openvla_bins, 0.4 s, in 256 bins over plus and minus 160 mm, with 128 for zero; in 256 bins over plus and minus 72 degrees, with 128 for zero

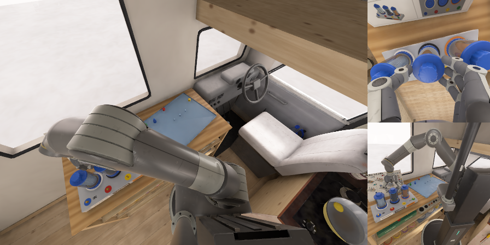R -463 228 683, -2 54 84, 95 -25 18, 77, tips 0 -52 176, 30 38 178, 0 49 178, -30 38 178. Base. Camera 897, 0 -55 -84

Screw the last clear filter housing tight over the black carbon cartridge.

128 128 128 128 136 139 104 128 128 128 128 128 128 128 128 128 128 128 128 128 128 128
